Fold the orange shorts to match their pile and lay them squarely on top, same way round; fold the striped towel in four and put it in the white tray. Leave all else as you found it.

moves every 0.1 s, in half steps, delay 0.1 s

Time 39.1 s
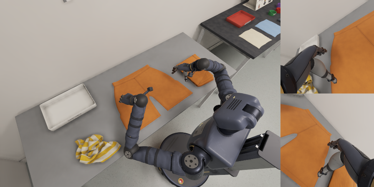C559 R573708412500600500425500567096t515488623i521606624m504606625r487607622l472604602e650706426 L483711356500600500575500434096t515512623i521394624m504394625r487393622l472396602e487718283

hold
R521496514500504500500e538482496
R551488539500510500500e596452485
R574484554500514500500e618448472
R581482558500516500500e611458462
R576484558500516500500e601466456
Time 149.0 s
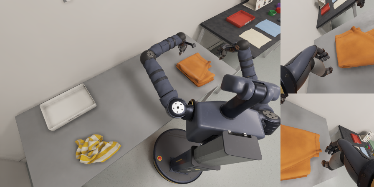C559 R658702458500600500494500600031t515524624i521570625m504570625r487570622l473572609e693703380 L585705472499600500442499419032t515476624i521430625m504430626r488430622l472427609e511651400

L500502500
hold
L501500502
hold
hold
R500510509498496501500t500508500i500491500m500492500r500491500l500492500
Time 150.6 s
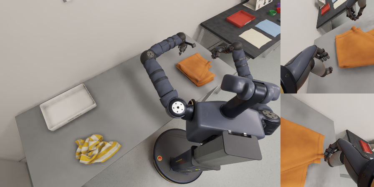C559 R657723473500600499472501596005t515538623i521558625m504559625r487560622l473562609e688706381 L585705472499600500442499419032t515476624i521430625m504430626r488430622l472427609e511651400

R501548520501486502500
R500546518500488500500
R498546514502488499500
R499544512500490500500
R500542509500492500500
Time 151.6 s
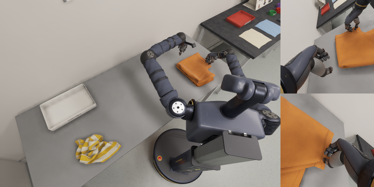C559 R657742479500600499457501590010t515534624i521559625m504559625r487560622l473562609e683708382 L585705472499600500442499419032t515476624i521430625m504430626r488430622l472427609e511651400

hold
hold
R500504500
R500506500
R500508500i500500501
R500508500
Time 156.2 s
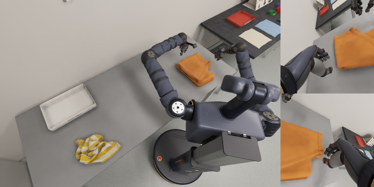C559 R660709457500600499488501599011t515534624i521559625m504560625r487560622l472562609e693706374 L591705470499600499439499421032t515476624i521430625m504430626r488430622l472427609e514651400

L504496496 B475501456
R504498496 B471501449
B467502442
L499500498 B462502434
B459503430
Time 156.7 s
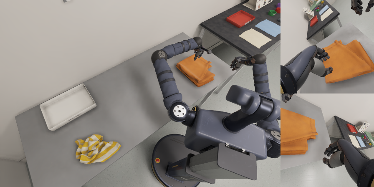C559 R687709425499600499509501600011t515534624i521559625m504560625r487560622l472562609e701706337 L621705452499600500424499435032t515476624i521430625m504430626r488430622l472427609e531651400

R500498496 B457503426
L501498497 B456503423
R499500498499502498500 B454503422
B454504421
R497498499500500500500 B455504421
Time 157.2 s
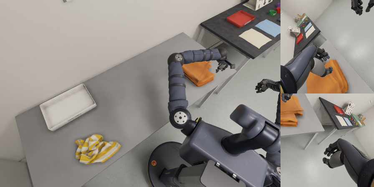C559 R711709370500600499538501592011t515534624i521559625m504560625r487560622l472562609e699706282 L657705416499600500408499461032t515476624i521430625m504430626r488430622l472427609e556651393

B456503425
B458503430
B461503433
B464503438
R501500502 B468502446
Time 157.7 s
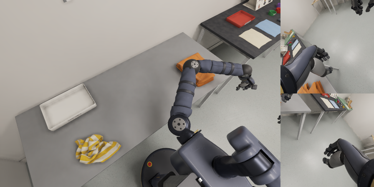C559 R718709312499600500563501578011t515534624i521559625m504560625r487560622l472562609e683706235 L679705371499600501401499489032t515476624i521430625m504430626r488430622l472427609e575651380

L499500503 B473502454
R498500505 B478501462
B483501471
L500502504 B488501480
R502500504 L499502503 B494501489
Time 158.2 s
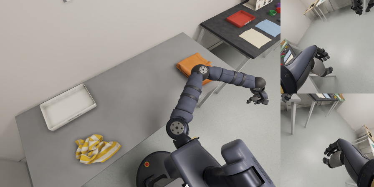C559 R716709290499600500571501570011t515534624i521559625m504560625r487560622l472562609e670706214 L684705353499600501400499500032t515476624i521430625m504430626r488430622l472427609e582651372

R500500504 L499502503 B498501498
R500502504 B500501504
B501501510
B501501517
B500501522
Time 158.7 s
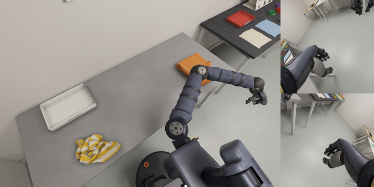C559 R714709295499600500569501572011t515534624i521559625m504560625r487560622l472562609e671706218 L680705357499600500400499497032t515476624i521430625m504430626r488430622l472427609e578651373

L496498502 B500501528
R499498503 B500501534
B500501539
R499500503500498500500 B500501544
B500501549
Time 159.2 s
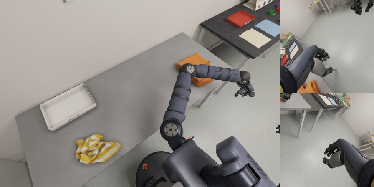C559 R706709316499600500559501581011t515534624i521559625m504560625r487560622l472562609e673705234 L663705373499600500401499484032t515476624i521430625m504430626r488430622l472427609e560651375

L498500501 B499501553
B499501558
R497498499 B500501563
B500501566
R498500501 B499501568
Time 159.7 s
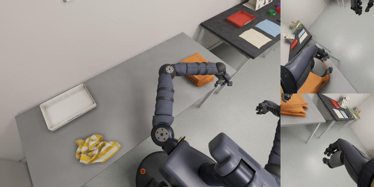C559 R685709349499600499539501592011t515534624i521559625m504560625r487560622l472562609e672705261 L631705395499600500407499462032t515476624i521430625m504430626r488430622l472427609e530651373

B499501572
B500501576
B500501578
R499500503 L498500501 B499501580
B499501582
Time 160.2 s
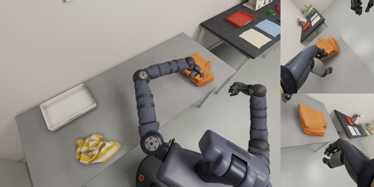C559 R650709382499600499511501599011t515534624i521559625m504560625r487560622l472562609e662705294 L584705410499600500422499437032t515476624i521430625m504430626r488430622l472427609e494651360

B499501583
B499501584
B499501585
R499500498 B499501586
B499501585
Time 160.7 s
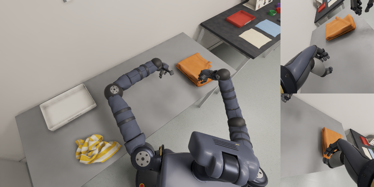C559 R600709405500600499478501598011t515534624i521559625m504560625r487560622l472562609e640705325 L530705411499600500446499416032t515476624i521430625m504430626r488430622l472427609e460651335

B498502585
B498502584
B499502583
B499502581
B499502578
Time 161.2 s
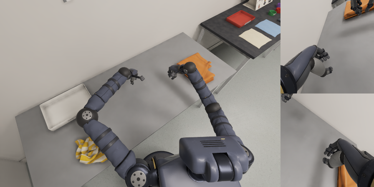C559 R547709411500600499449501586011t515534624i521559625m504560625r487560622l472562609e610705348 L478705395500600499475499403032t515476624i521430625m504430626r488430622l472427609e436651300

B498502576
R502498499 B498502573
B498502571
B498502567
B498502563
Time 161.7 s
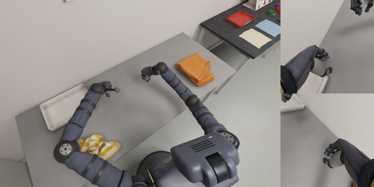C559 R502709403500600499427501569011t515534624i521559625m504560625r487560622l472562609e579705359 L440705368500600499503499400032t515476624i521430625m504430626r488430622l472427609e425651266

B498502559
B499503555
B499503550
R503500501 L501500502 B499503545
B499503540
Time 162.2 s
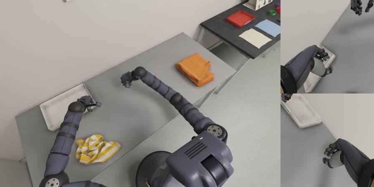C559 R471709389501600499415501553011t515534624i521559625m504560625r487560622l472562609e556705362 L417705342500600499523499403032t515476624i521430625m504430626r488430622l472427609e423651239

B499503536
B499503530
B499503525
R501500502 L501500502 B499503519
B500503513
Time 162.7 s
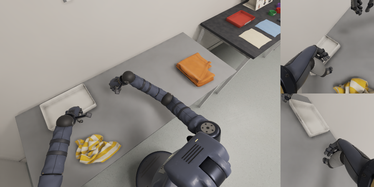C559 R456709379501600499410501543011t515534624i521559625m504560625r487560622l472562609e543706361 L407705327500600499533499406032t515476624i521430625m504430626r488430622l472427609e424651225

R504500503 L504500503 B500503508
hold
hold
hold
hold
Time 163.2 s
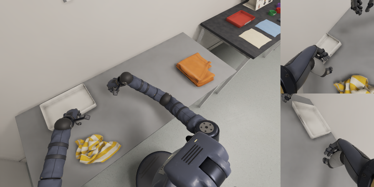C559 R454709378500600499409501542011t515534624i521559625m504560625r487560622l472562609e542706361 L407705325500600499535499406032t515476624i521430625m504430626r488430622l472427609e425651223

hold
R505500475500498500500t500493500i500508500m500508500r500508500l500508500 B500500500
R511502452t500484500i500516500m500514500r500516500l500515501
R514502435500496500500t500481500i500519500m500519500l500514501
R514504426500496500500r500511500l501512500
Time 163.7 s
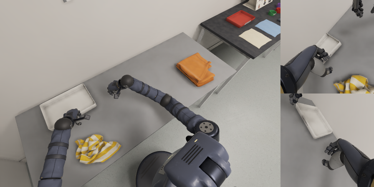C559 R456709369500600499408500540038t515520624i521574625m504573625r487574622l472575610e542709360 L407705325500600499535499406032t515476624i521430625m504430626r488430622l472427609e425651223

R513510419500496500500r500507500l500508499
R513514415500494500500
R515516410500494500500
R513518406499494498500e501510493
R510522405499494498500e499502498
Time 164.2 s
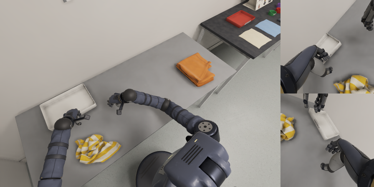C559 R460714342500600500406500535052t515513624i521580625m504580625r487580622l472583609e542715356 L407705325500600499535499406032t515476624i521430625m504430626r488430622l472427609e425651223

R511526407500494500500e501500502
R510530408500492500500e495504494
R506528410500492500500e490492498
R504532411497494499500e487482505
R503534418497496499500e484480504
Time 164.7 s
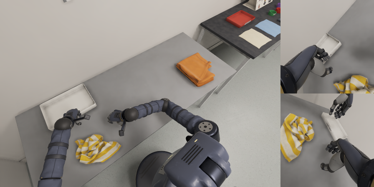C559 R462721320500600500405500530052t515513624i521580625m504580625r487580622l472583609e540714356 L407705325500600499535499406032t515476624i521430625m504430626r488430622l472427609e425651223

R502538423498496501500e481480498
R500544428500496500500e480482496
R499548436500496500500e481500485
R496548444e486518476
R496542453498498501500
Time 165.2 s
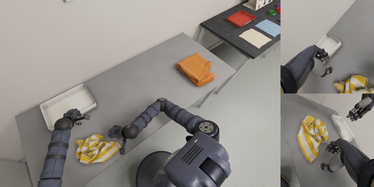C559 R462733301500600500404500527052t515513624i521580625m504580625r487580622l472583609e535712352 L407705325500600499535499406032t515476624i521430625m504430626r488430622l472427609e425651223

R498536461
R499522476500498500500
hold
hold
hold
hold
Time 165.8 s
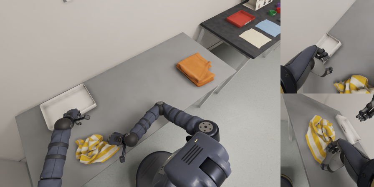C559 R461738295500600500403500526052t515513624i521580625m504580625r487580622l472583609e534715349 L407705325500600499535499406032t515476624i521430625m504430626r488430622l472427609e425651223

R503508501500494500500t500505500i500496500m500496500r500495500l500495500
R504518500500488500500t500506500i500495500m500495500l500494500
R507526501500484500500i500495500m500495500r500494500l500494500
R510530502500480500500t500504500i500496500m500496500
R509532500500480500500t500508499i500496499
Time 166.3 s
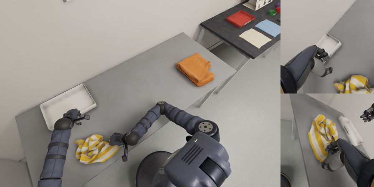C559 R463744295500600500401500514040t515519624i521574625m504575625r487574622l472576609e538717351 L407705325500600499535499406032t515476624i521430625m504430626r488430622l472427609e425651223

R509532500500480500500t500501500i500499500
R509528500500482500500t500507499i500495499m500497499
R507522501498486501500t499497501i500501501m500499500
hold
R500504500500498500500t500496501m500501501
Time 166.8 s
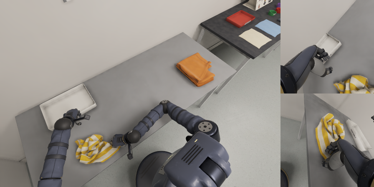C559 R465750295500600500400500500035t515522624i521572626m504572625r487573622l472576609e543719354 L407705325500600499535499406032t515476624i521430625m504430626r488430622l472427609e425651223

R500500500
hold
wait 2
R500500500
R500504500
R500506500
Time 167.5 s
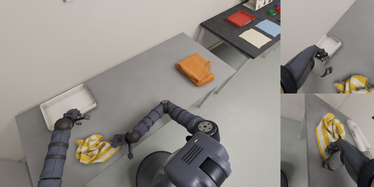C559 R464750295500600500400500500037t515521624i521573626m504573626r487573622l472576609e543719354 L407705325500600499535499406032t515476624i521430625m504430626r488430622l472427609e425651223

R500506500
R500506500
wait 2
R502506499
Rm499501500
R502504499i500500499
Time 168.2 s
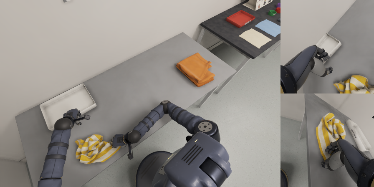C559 R464751295499600500400499500037t515521625i521573625m504573625r487573622l472576609e544719354 L407705325500600499535499406032t515476624i521430625m504430626r488430622l472427609e425651223

hold
Rm500501500
hold
R501504502i501500500
hold
Ri501500501
Ri500500501
Rt500505500i500496501m500496501r500494500l500494500
Ri499495500
Rt500505500i500494500m500496501r500494500l500494500
Rt500505500i500494500m500495500r500494500l500495500
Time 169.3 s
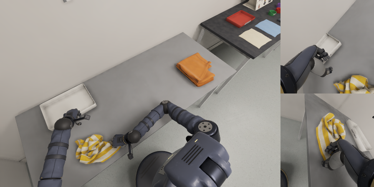C559 R464751295499600500400499500030t515525625i521569626m504570625r487568622l472571609e544719354 L407705325500600499535499406032t515476624i521430625m504430626r488430622l472427609e425651223

Rt500504500i500494500m500495500r500494500l500495500
Rt500505500i500494500m500495500r500494499l500495500
R502506499t500505500i500493500m500495500r500494499l501495500
Ri500493500m500495500r500494500l501495500
Rt500505500i500493499m500495500l500495500
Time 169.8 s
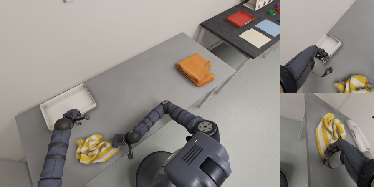C559 R464751295499600500400499500014t515532625i521561626m504562625r487559621l472563609e544719353 L407705325500600499535499406032t515476624i521430625m504430626r488430622l472427609e425651223

Rt499505500i500493499m500495500r500495500l500495500
Rt499505500i500493500m500495501r500494500l500495500
Rt500506500m500496500r500494500l500495500
Rt500506500i500493499m500495500r500494500l500495500
Rt500507500i500494498m500494500l500495500
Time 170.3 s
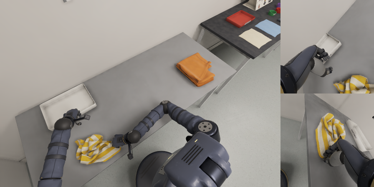C559 R464751295499600500400499500000t515538625i521552626m504554625r487549622l472554609e544719353 L407705325500600499535499406032t515476624i521430625m504430626r488430622l472427609e425651223

Rt500508499l500495500
Rt500509499
R503506501t502519493i499493497m501495497
Rt504533485i497484493m501490495
R501504502t506544476i497478489m501486493
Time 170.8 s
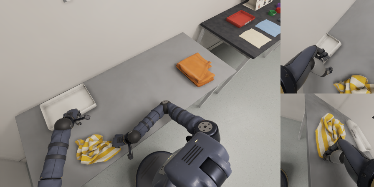C559 R464751295499600500400499500000t515542626i522548625m504553626r487547622l472549609e544719353 L407705325500600499535499406032t515476624i521430625m504430626r488430622l472427609e425651223

hold
hold
Rt507540478i497479489
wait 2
R501496502
R501490502500502500500
